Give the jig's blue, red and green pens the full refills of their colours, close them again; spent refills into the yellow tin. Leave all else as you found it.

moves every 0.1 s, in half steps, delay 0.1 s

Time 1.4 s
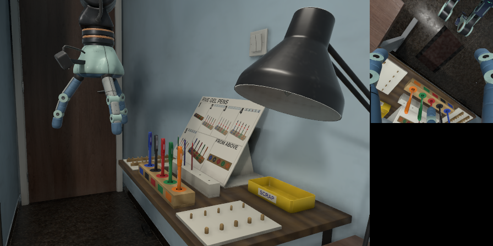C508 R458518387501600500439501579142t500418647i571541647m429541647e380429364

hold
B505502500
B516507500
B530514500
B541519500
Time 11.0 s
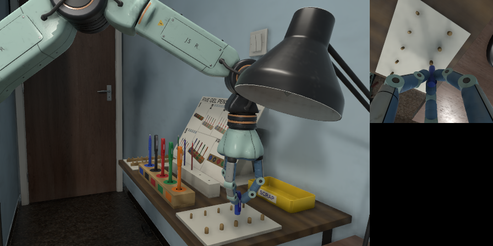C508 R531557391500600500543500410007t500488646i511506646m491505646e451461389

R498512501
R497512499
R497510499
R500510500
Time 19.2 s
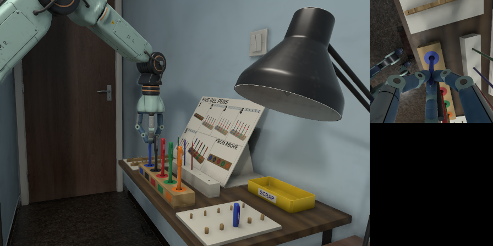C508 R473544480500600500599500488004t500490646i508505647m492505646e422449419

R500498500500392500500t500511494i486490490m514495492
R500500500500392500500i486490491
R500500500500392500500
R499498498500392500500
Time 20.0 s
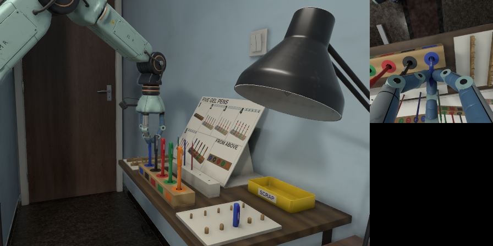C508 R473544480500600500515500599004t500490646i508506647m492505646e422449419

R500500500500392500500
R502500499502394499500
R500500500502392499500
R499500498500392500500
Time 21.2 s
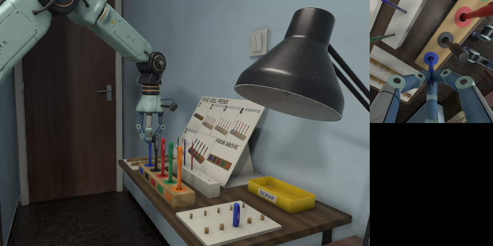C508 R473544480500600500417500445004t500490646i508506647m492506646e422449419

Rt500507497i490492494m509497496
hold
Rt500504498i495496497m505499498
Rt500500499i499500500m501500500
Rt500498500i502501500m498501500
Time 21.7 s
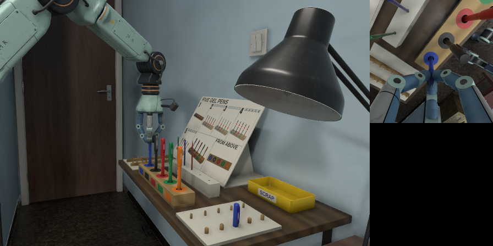C508 R473544480500600500417500444005t500489647i508506647m491506647e422449419

Rt500496500i503502500m497502500
Ri503502499m497502499
hold
Rt500499500i503501500m498501500
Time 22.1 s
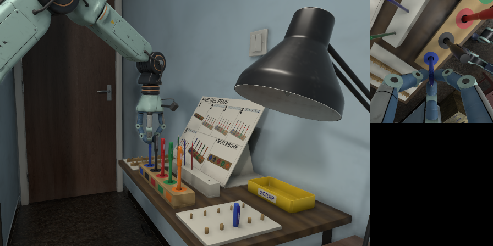C508 R473544480500600500417500444011t500486646i511508647m489507646e422449419

Rt500499500i502500500
R500500500500524500500
R500500500500568500500m499500500
R500500500500598500500
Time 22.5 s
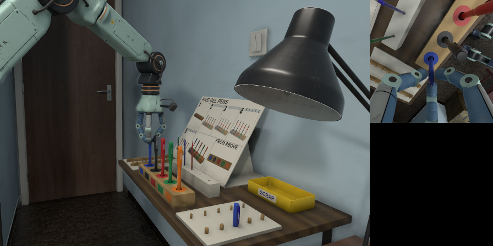C508 R473544480500600500410500456015t500484646i513508647m487508646e422449419

R500500500498608501500
R500500500498608501500
R500500500500608500500
R500500500500606500500
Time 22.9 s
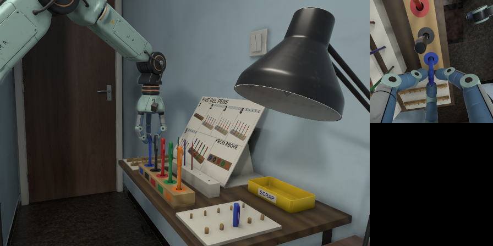C508 R473544480500600500407500536015t500484646i513508647m487508646e422449419

R500500500498608501500
R500500500498610501500
R500500500500610500500
R500500500499608498500
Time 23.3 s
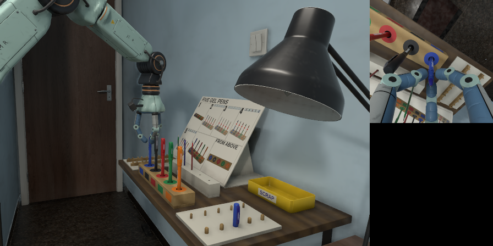C508 R473544480500600500473500596015t500484646i513508647m487508646e422449419

R500500500498608501500
R500500500500608500500
R502500499500608500500
R500500500500610500500
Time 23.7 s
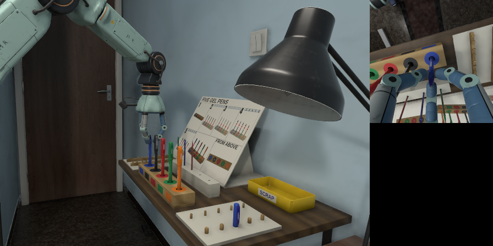C508 R473544480500600500543500590015t500484647i513508647m487508646e422449419

R500500500498610501500
R500500500498606501500
R500500500500608500500
R500500500499608498500
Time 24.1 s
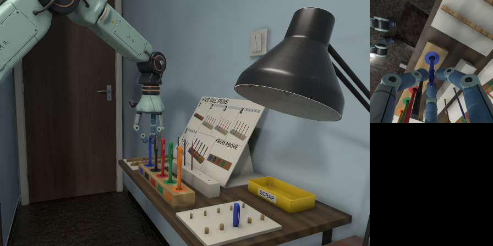C508 R473544480500600500596500529015t500484647i513508647m487508646e422449419

R500500500499610498500
R500500500500610500500
R500500500500608500500
R500500500500608500500
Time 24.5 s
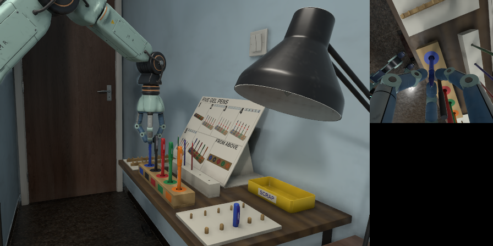C508 R473544479500600500586500449015t500484647i513508647m487508646e422449419

R500500500500606500500
R500500500498608501500
R500500500498608501500
R500500500499608498500
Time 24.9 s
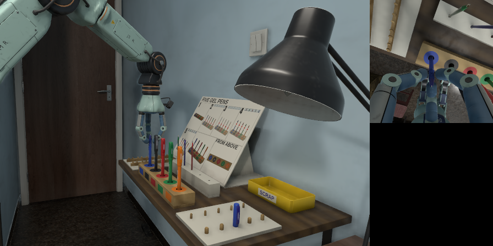C508 R473544479499600500520500402015t500484646i513508647m487508646e422449419

R500500500499606498500
R500500500500584500500t500505500i496497500m504498500
R500500500500538500500
R500500500500510500500t500505500i496497500m504498500
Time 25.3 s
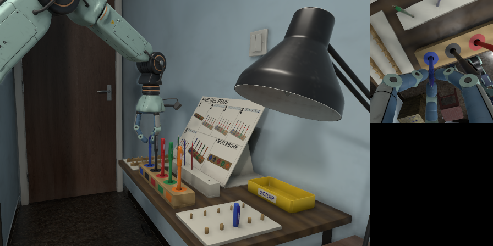C508 R473544480500600500455500411012t500487647i512507647m488507646e422449419

Rt500505500i495497500m504497500
Rt500500499i499500500m504497500
Rt500503498i496498497m503498498
Rt500507496i491495494m508495494
R500500500t500509496i490494494m509495494
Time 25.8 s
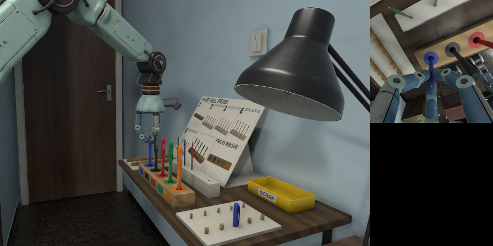C508 R473544480500600500454500411005t500489646i509505646m491506646e422449419

R500498500500476500500
R500498500500432500500t500507497
R500498500500402500500t500507496i490495494m509495494
R499498498500392500500t500509495i489494493m511494493
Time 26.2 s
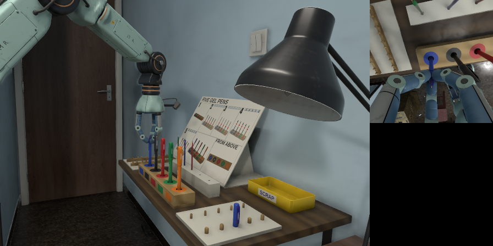C508 R473544480500600500486500401005t500490646i509505646m491505646e422449419

R499498498502392499500t500510495i487493493m512493493
R500498500503392501500i487493492m513493492
R500498500501392502500
R500498500500392500500
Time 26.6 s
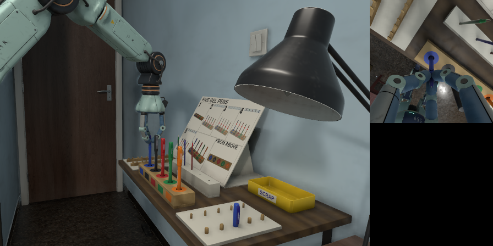C508 R473544480500600500564500423004t500490646i509505646m491505646e422449419

R500498500500392500500
R500498500500392500500
R500498500500392500500
R500498500501392502500
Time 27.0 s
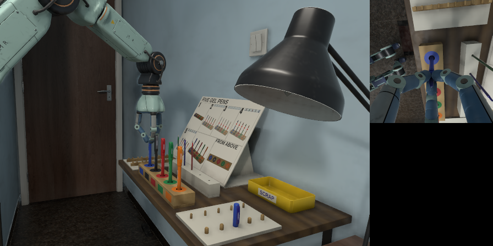C508 R473544480500600500600500494004t500490646i509505646m491506646e422449419

R500498500501392502500
R502498499502390499500
R500498500502392499500
R500498500500392500500
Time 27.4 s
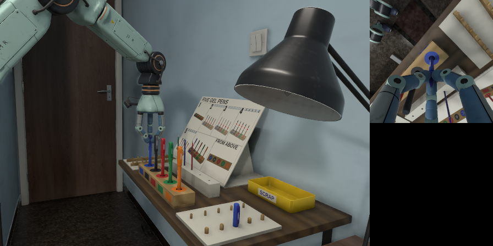C508 R473544480500600500571500570004t500490646i509505646m491506646e422449419

R500498500500394500500
R500498500500392500500
R500498500500392500500
R500500500500390500500
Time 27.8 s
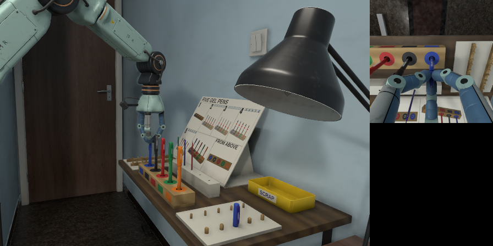C508 R473544480500600500486500599004t500490646i509505646m491506646e422449419

R500498500500392500500
R500498500501394502500
R500500500501392502500
R499498498502390499500i487494493m513492492
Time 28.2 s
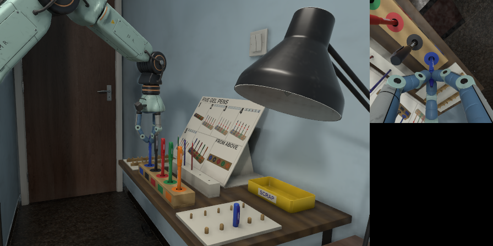C508 R473544480500600500424500565004t500490646i509504646m491506646e422449419

R499498498502394499500
R500498500500394500500
R500498500500392500500
R500500500502392499500
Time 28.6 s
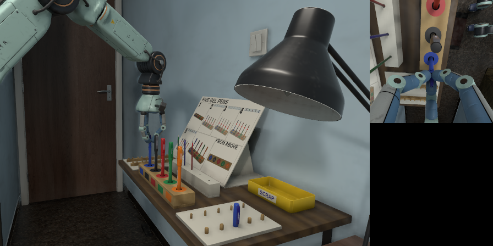C508 R473544479500600500402500479004t500490646i508505646m491505646e422449419

R500500500502416499500
R500498500500460500500
hold
hold
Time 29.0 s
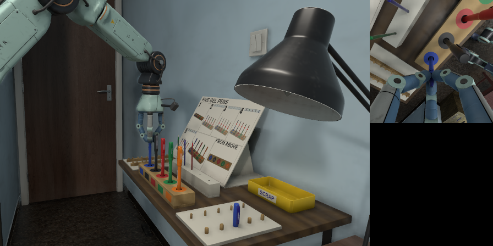C508 R473544480500600500418500443004t500490646i508505646m491505646e422449419

Rt500507496i490496495m510494494
Rt500503499i497498498m504498498
Rt500499500i501500500m499501500
Rt500497500i503502500m497502500
Rt500496500i503502500m497502500
hold
Rt500498500i502501500
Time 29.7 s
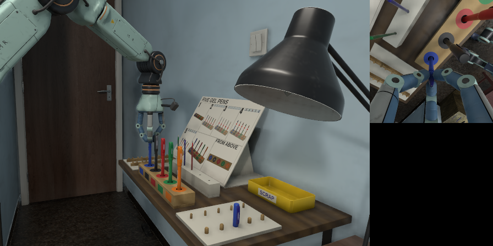C508 R473544480500600500417500444011t500486647i512507647m488507646e422449419

Rt500498500i502501500
R500500500500506500500
R500500500500544500500m499500500
R500500500500586500500
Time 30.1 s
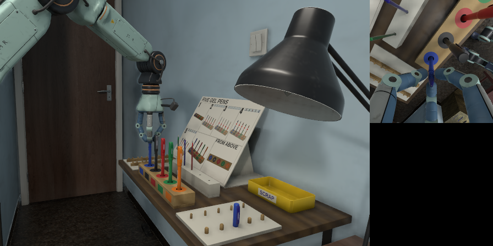C508 R473544480500600500414500449015t500484647i513508647m487508646e422449419

R499500498498606501500
R499500498498608501500
R500502500500608500500
R501500502500608500500
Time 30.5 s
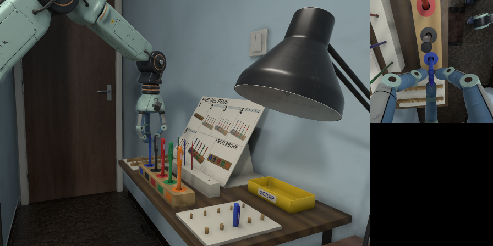C508 R473544479500600500403500525016t500484647i514508647m486508646e422449419

R500500500498608501500
R500500500498606501500
R500500500499606498500
R500500500499606498500
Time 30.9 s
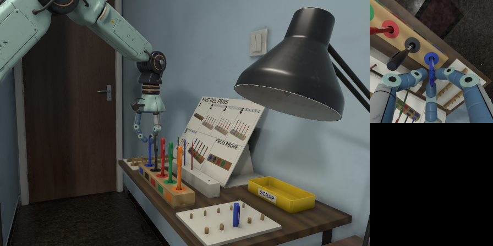C508 R473544479500600500453500589016t500484647i514508647m486508646e422449419

R500500500500606500500
R500500500500608500500
R500500500498608501500
R500500500498606501500
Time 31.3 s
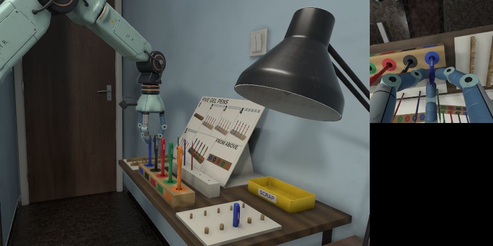C508 R473544479501600500533500595016t500484647i514508647m486508646e421448419

R500500500500608500500
R500500500500608500500
R500500500500608500500
R500500500500606500500
